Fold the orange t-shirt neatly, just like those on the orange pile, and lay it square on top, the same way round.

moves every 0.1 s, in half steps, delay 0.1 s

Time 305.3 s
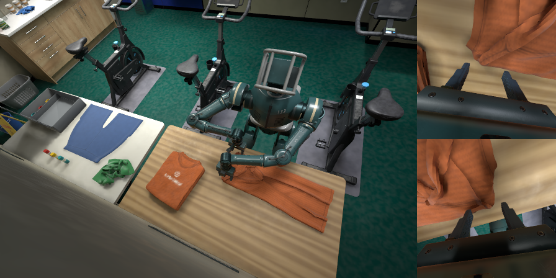C558 R513803405500600500413500549061e446750438 L490803361493599488587500451069e569748364

R500502500 L509500500
R500504500 L516500501
R502506499 L526502504
R502510499 L533502505498500501500
R501514497 L537504505
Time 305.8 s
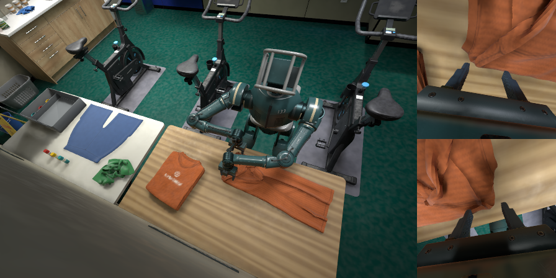C558 R514804405500600500413500549061e446750438 L495803362493599487587500451069e572749361

R499516498 L540506506498500501500
R500516500502498499500 L537510505498500501500
R500518500 L532512503
R500520500500500500500 L528512503498500501500
R500520500 L523514503
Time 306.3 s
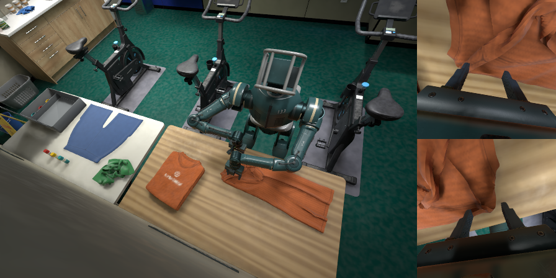C558 R514809404500600501412500548061e446753439 L504806363492599485587500451069e581752355

R500522500 L519520502
R500524500 L516526501500500500500
R500522500 L513530500
R501520502 L509530500
R500516500 L504526500
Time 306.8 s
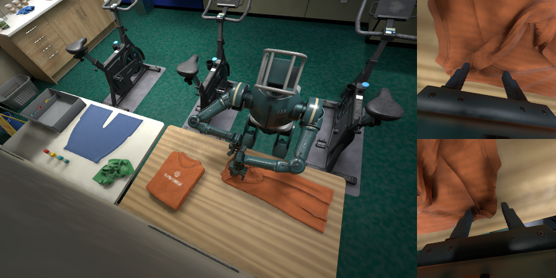C558 R514814405500600500412500548061e447755440 L509812363492598485587500451069e586755354

R500510500 L502520499
R500506500
hold
R500500500 L500500500
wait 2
L500502500
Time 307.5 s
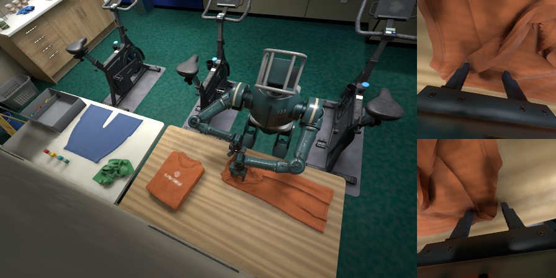C558 R514816405500600500412500548061e447756440 L509815363492598485587500451069e587757354

R500502500
L500504500
R500502500
R500502500 L500502500
R500504500 L500502500
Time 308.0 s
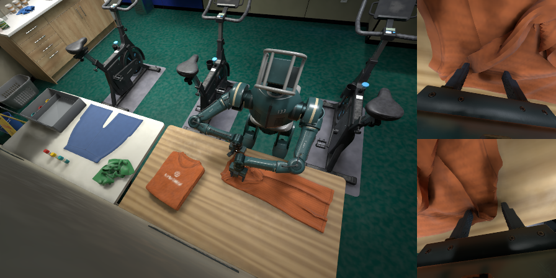C558 R514817405500600500412500548061e447757440 L509816363492598485587500451069e587757354

R500502500
L500502500
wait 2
R500504500 L499502498
R500506500 L499504498
L498504495
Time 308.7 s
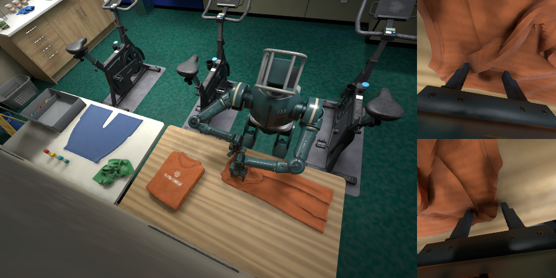C558 R514817405500600500412500548061e447757440 L509816363492598485587500451069e587757354

R500502500 L495502489
L491502484
L490502483
L489502481
L489502481
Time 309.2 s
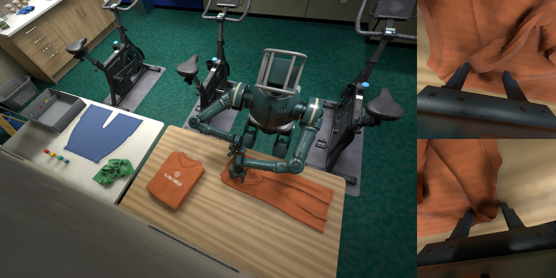C558 R514818405500600500412500548061e447757440 L507817360492599485587500451069e585757355

L489500481
L489502481
L487502482
L487502482
L490502483
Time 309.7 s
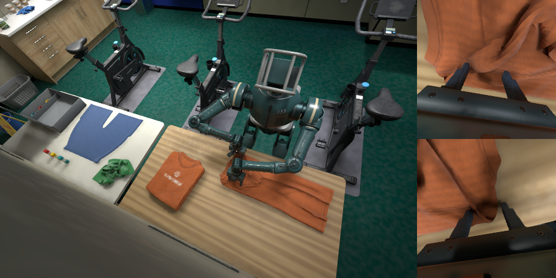C558 R514818405500600500413500548061e447757440 L505817356492599485587500451069e583756356

L492502486
L493502490
L494502492
hold
hold
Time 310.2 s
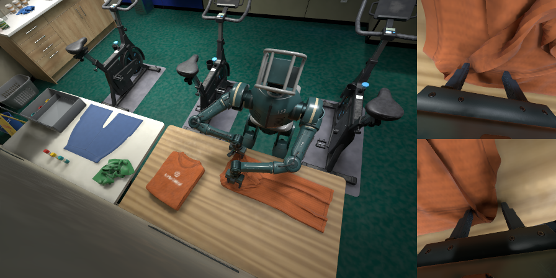C558 R514818405500600500413500548061e447757440 L503817353492599485587500451069e582756356

hold
hold
L500492500
L500482500501500502497
L498470501501500502496
L496466502
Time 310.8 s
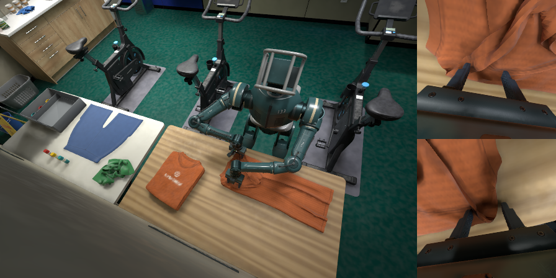C558 R514818405500600500413500548061e447757440 L503814352491598485587501451065e582755356

L491470504
L484480507
L470490511
L455496518
L448496521
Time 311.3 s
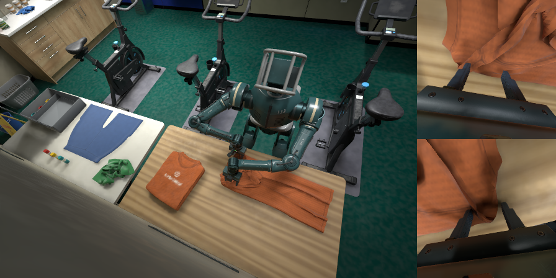C558 R514818405500600500413500548061e447757440 L499808354491598485587501451065e579752357

L451498518
L464504512
L476510506498500501500
L486524502
L492534501
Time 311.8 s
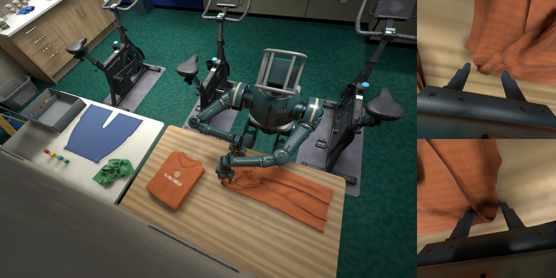C558 R514818405500600500413500548061e447757440 L488810358491598485587500451065e568751365

L496532500
L499524498
L502514499
hold
L500500500
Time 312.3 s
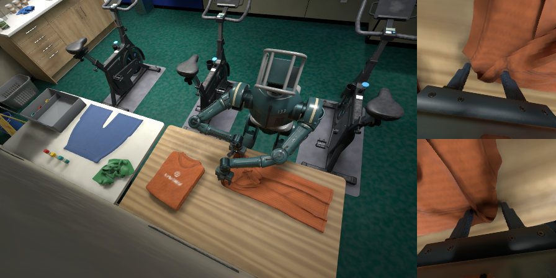C558 R514818405500600500412500548061e447757440 L487816358491598485587500451065e566754368

hold
R500502500
R500504500 L500506500
R500504500 L499512498
R500504500 L499512498
L500510500
hold
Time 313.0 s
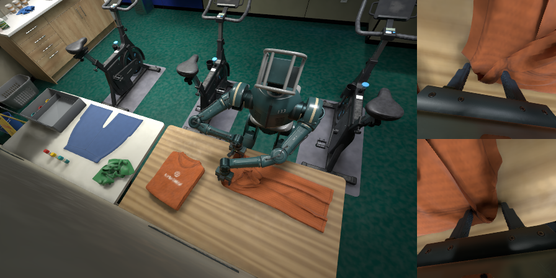C558 R514818405500600500413500548060e447757440 L487817358491598484587500451065e566754368

R500504500 L500506500
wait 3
R500504500500500500493 L500506500501500502491
hold
hold
R498504501503500501497
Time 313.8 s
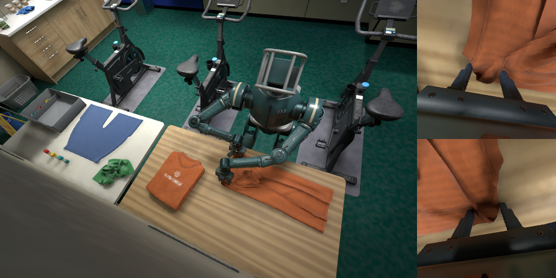C558 R514818404501600500413501548054e447757440 L487817358491598484587500451057e566754368

hold
R498504501501500502500
R498506501501500502493 L498506501503500501490
hold
R496504502
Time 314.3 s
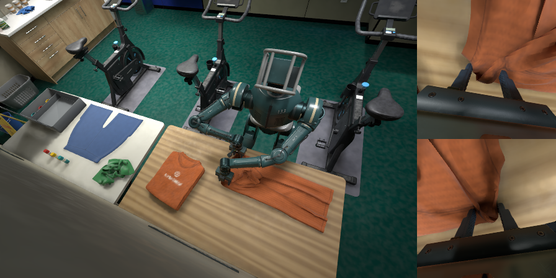C558 R514818404501600500413501548044e447757440 L487817358491598484587500451056e566754368

hold
R496504502501500502490 L496506502501500502490
hold
hold
R497506499 L499504503
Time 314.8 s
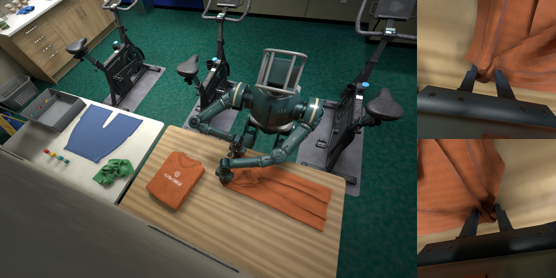C558 R514818405500600500413500548035e447757440 L487817357491598484587500451038e566754368

R497506499500500500490 L499506503501500502490
R498504501500500500490
hold
hold
R498506501503500501490 L498506501501500502490
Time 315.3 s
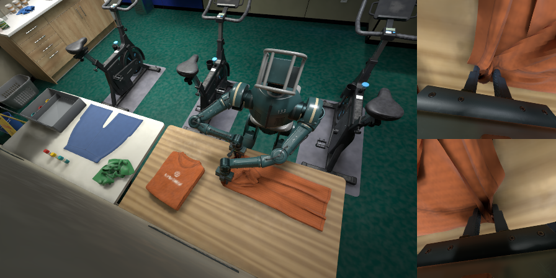C558 R514818404501600500413501548026e447757440 L487817358491598484587500452028e566754368

R498506501503500501490
R498504501501500502491
L498506501502500499500
L498506501502500499490
hold
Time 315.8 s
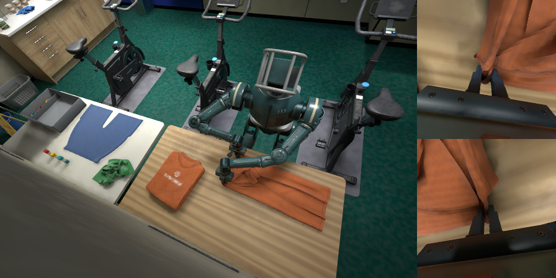C558 R514818404500600500413500549011e447757440 L487817358491598484587500451019e566754368

hold
hold
R500504500500500500495 L498506501501500502495
R500504500500500500495 L500506500501500502495
R500506500500500500495 L500506500500500500500
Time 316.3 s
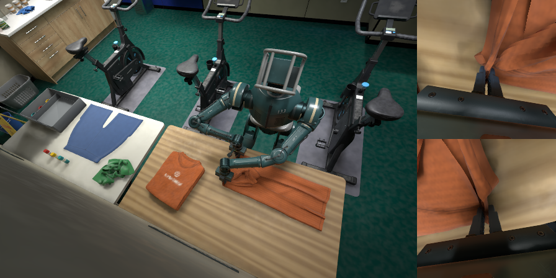C558 R514818404500600500413500549007e447757440 L487817358491598485587501452007e566754368

hold
R499504503
hold
R500504500502500499490
hold
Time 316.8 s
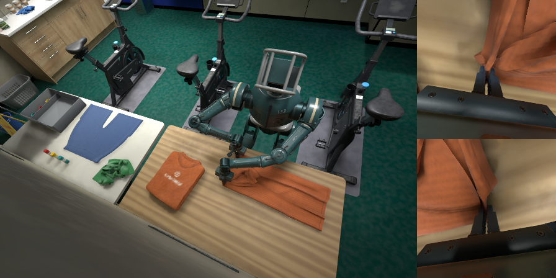C558 R514818405500600500413500549005e447757440 L487817358491598485587500452007e566754368

hold
R500506500
hold
R500504500
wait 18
R500506500
hold
R500504500
hold
hold
hold
hold
hold
hold
hold
hold
hold
hold
R500506500
hold
R500504500
hold
hold
hold
hold
hold
hold
hold
hold
R500498500 L500500500501500502500
R500492500 L500494500
R497482499 L497484499502500504500
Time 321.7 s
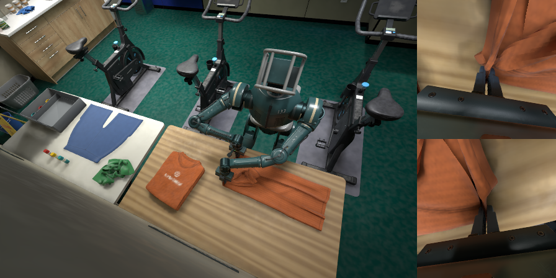C558 R514818405500600501413500548005e447757440 L487816358490598485587501451006e566754368

R496472500 L497472499502502505500
R496464500498500501500 L496464500501502506500
R496460500 L496460500501500506500
R496458502 L496458500502500505500
R496458500 L496458500502502505500
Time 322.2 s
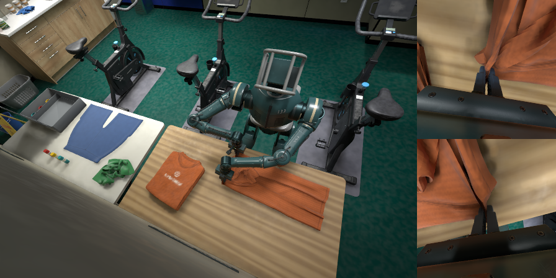C558 R513809405500600500413500549005e446753440 L486808358486598486587506451006e569751365

R494460501 L496458500502502505500
R494460501 L496460500502500504500
R494460501 L494460501502500504500
R494458501 L492460501502500504500
R495458502 L493458499502500504500
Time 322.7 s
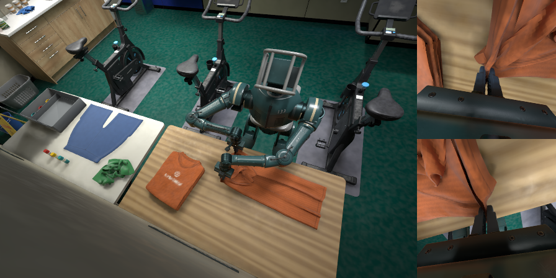C558 R511798405500600500413500549005e444748440 L485797358481598488586510450006e570746362

R493460503 L494458501502500504500
R492460501 L494460501502500505500
R492460501 L492460501
R492460501 L492460501502502504500
R493460503 L490458502502502504500
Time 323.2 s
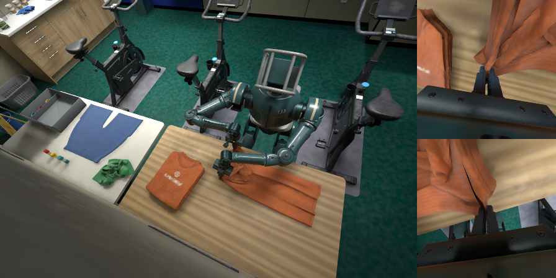C558 R509788405500600500413500549005e443742441 L483787358478597489586514451006e570741361

R491460504 L491458500502500504500
R490460502 L490460502502500505500
R490460502 L490460502
R490458502 L490460502502500504500
R491458504 L489458500502500504500
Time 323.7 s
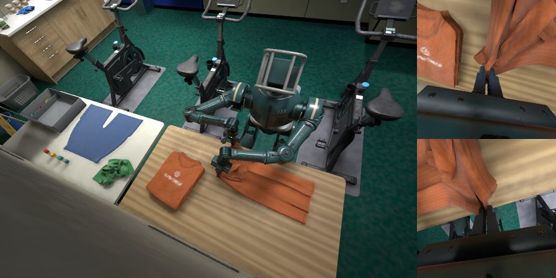C558 R507775406500600500413500549005e442737442 L480775359475596491585518450006e568736362

R491460504 L489460500502500504500
R488460503e496472511 L488458503502500505500e495488502
R488460503e496464515 L486460504e489482509
R491464504e498462514 L488464503503502503500
R493470503e499470512 L490468502502502504500
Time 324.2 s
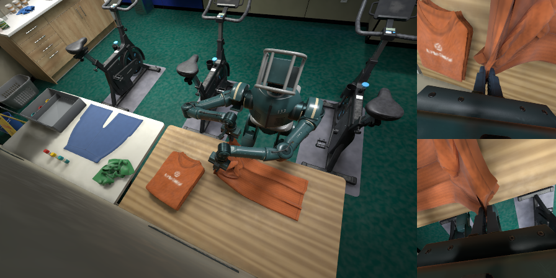C558 R504764407500600500413500549005e441729445 L477764359471596493584522451006e566731364

R493476503e501486506 L494476501
R495484502e498496505 L494484501
Re499498503 L496492502
R500498500 L498498501501500502500
hold
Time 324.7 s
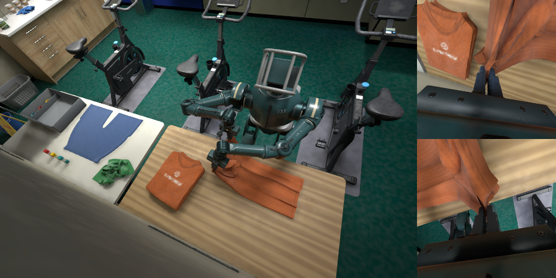C558 R502760408500600500413500549005e441725447 L476759360470595494584523450006e565727365

hold
hold
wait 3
R506494495 L508494494
R517486490499500498500 L517486490
R527478483 L527478483501500502500
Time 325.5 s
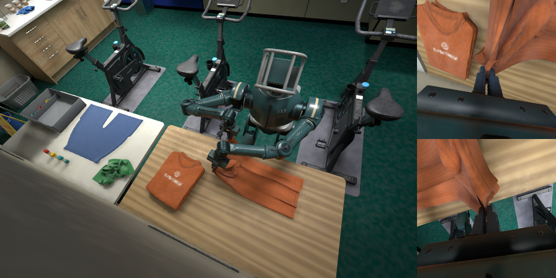C558 R503760407500600500413500549005e441725446 L476759359469595494583524450006e565727364

R537474479499500498500e518466461 L535474480
R545470473498500496500e526456455 L546472475501500502500
R550470471e530460449 L551470472502500504500
R554474469498500496500e532470446 L554476469
R554480469498500496500 L556482468503500503500
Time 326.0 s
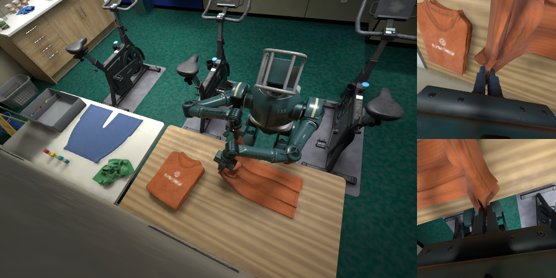C558 R513753401501600499413502549005e447717434 L487752354467594495583526451006e575727357

R555488471498500496500 L557490470
R557496470498500495500 L558496469503502503500
R560500468498500495500 L558500469503502503500
R560502468498500495500 L560502468503500503500
R560502468498500495500 L560504468505500502500
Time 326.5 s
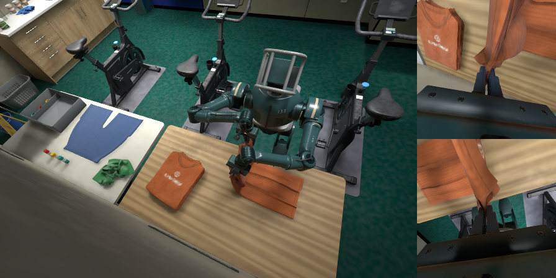C558 R528750393505600498413505549005e457713420 L502749345465594498582529451006e590729348

R558502469497500493500e542492461 L560504468505502502500
R557504472495500494500e538490467 L557506470503502503500
R554506473495500494500 L554508473503500503500
R548512476 L550514475503500503500
R546522475498498495500 L546524475506500504500
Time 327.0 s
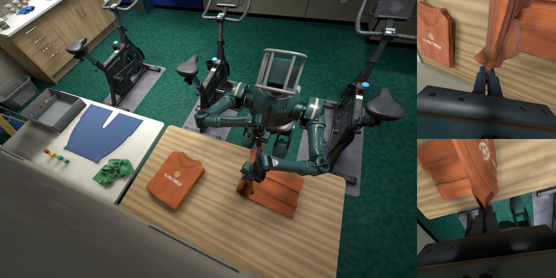C558 R544751385509599495413511548005e467711409 L518751337462593501581534451006e605734343

R544534476497498493500 L544534476506500504500
R542542477497500493500 L543542478504500505500
R541548479496500495500e523538474 L543550478504500505500
R539554480496500495500e524540476 L541554479504500505500
R539558480497500493500 L540558477504500505500
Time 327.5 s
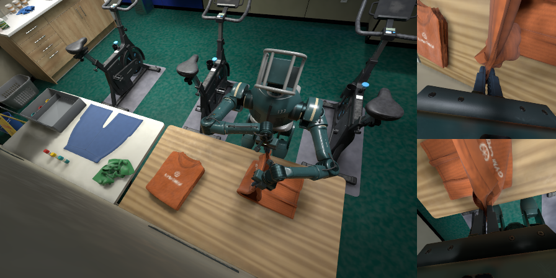C558 R556761379514599492413516547005e475717402 L530760331459591505579539453006e619742343

R538558478497498493500 L541558479504500505500
R539556480496498495500 L541558479504500505500
R541554479496500495500 L541554479504500505500
R541550479497500493500 L543550478504500505500
R540546477497500493500 L543548478505500502500
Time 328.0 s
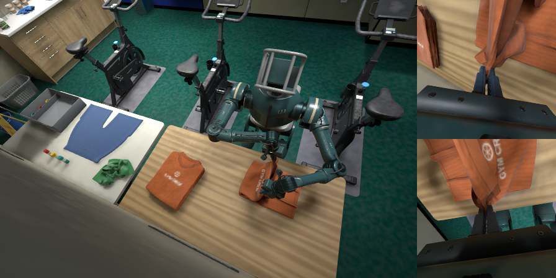C558 R567776373519598490414521546005e482727397 L541775325455589509577544455006e632751345

R543544478495500494500 L543546478505500502500
R543544478496500495500 L542546477504500505500
R543546478498500495500 L545546477504500505500
R542544477497500493500 L545546477503500503500
R542544477497500493500 L545544477503502503500
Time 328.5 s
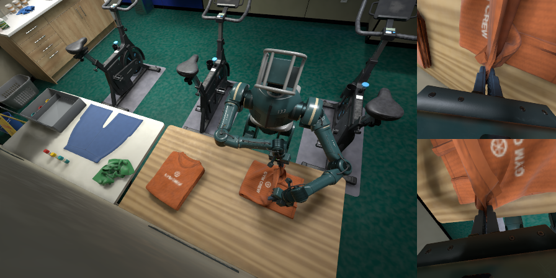C558 R578788367524596487415527545005e491735393 L552788319452587513576549457006e642757349

R543544478495500494500e536524492 L543544478504502505500
R539540480495502494500e532522494 L539540480504500505500
R532534483e529522496 L535536484503500503500
R525526487498500496500e519516498 L525526487503500501500
R518516492498500496500 L517518490
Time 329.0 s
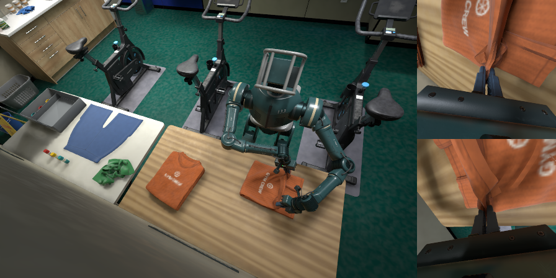C558 R589800362529594484417533545005e500742391 L563799314449584517574553458006e648760353

R509508496 L511508495
hold
L500500500
hold
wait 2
R502502499 L504502498501500502500
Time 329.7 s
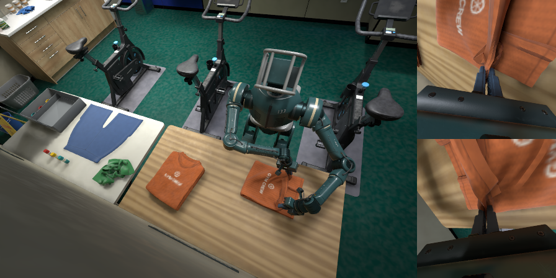C558 R591802361530594483417534544005e502743391 L566801312449584517574553458006e649761354

R505502498499500498500 L507504497
R509504496 L512506492
R514506496499500498500 L516506491501500502500
R515508495498500496500 L519508489
R517510494 L523510487501500502500
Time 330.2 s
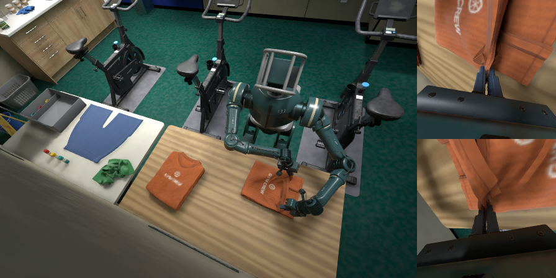C558 R593803360531594483418535544005e503744391 L568803311448583518573555459006e650761354

R517510494497500497500 L523512487501500502500
R518512492497500497500 L524514489501500502500
R519512494498500496500 L525514488501500502500
R519512494 L523512487502500504500
R518512492498500496500 L521512488
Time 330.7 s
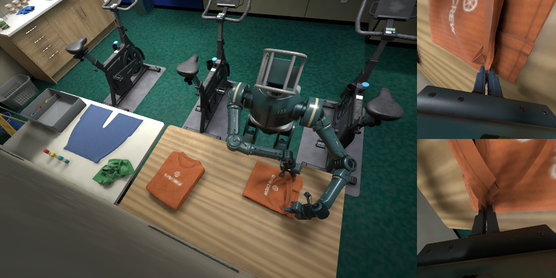C558 R598806358533592481419538544005e507747391 L575806308446582519572556459006e652761355

R519514494 L521514488
R519516494498500496500 L523516487
R519516494498500496500 L523516487
R516514493497500497500 L519514489
R515512493497500497500 L516512493
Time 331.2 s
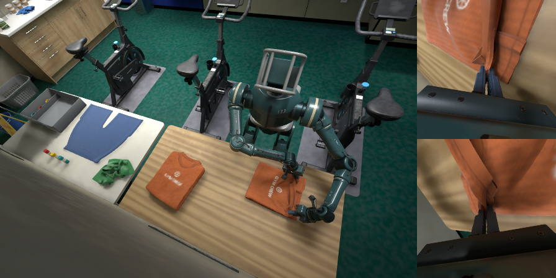C558 R603810356536591480419541543005e511750391 L580810304446582519571557459006e652762356

R514510496 L513510494
R510508498 L509508496
L505504496
hold
hold
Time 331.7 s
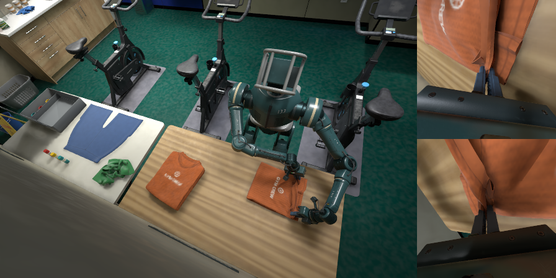C558 R605812355537591479420542542005e514751391 L583812303445582519571557459006e653762356

L500502500
hold
R500500500502500499510 L500500500500500500507
R500498500502500499508
R499498498500500500508 L502498499500500500508
R497496499 L504496498
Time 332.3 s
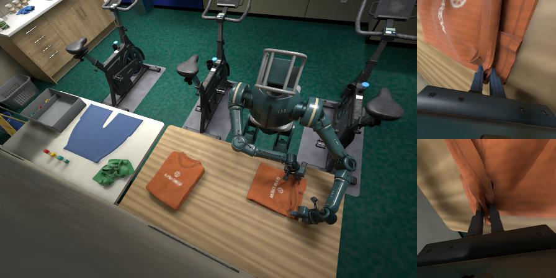C558 R605811355537591480420542543013e514751391 L583812303446582519571557459018e653762356

R498496501499500498500 L504494498499500498500
R505494498498500495500 L505494498494500487500
R512492492498500490500 L507496497490502474500
R517492490497500488500 L510496493488500468500
R519494489497500488500 L512498492488500468500
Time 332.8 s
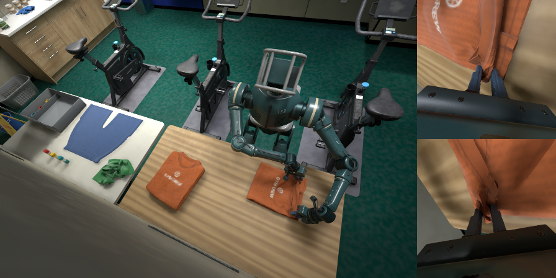C558 R606810354541589478422547542020e513752392 L584811302456589515577546456020e653760355

R523496487497498484500 L516500493490500467500
R526498486498498481500 L522500490490500467500
R529500482497498479500 L528504485490500467500
R536500482496498477500 L536506482489500470500
R537500479496500477500 L542506481492502477500
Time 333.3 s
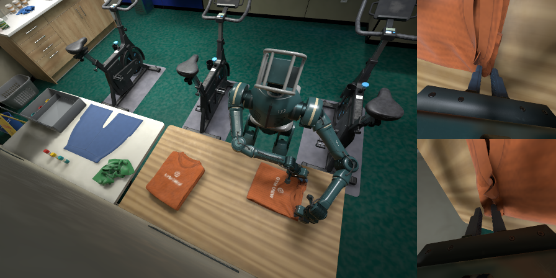C558 R614809350555580477430560539020e514756393 L590811299485599505587516453020e650756352

R538502478496500477500 L546506479494500483500
R538504478499498478500 L547506477496500486500
R537504479500498480500 L547506477498500490503
R526498486501498482500 L537502481498502495500
R515492493500500487506 L525496487497504499504
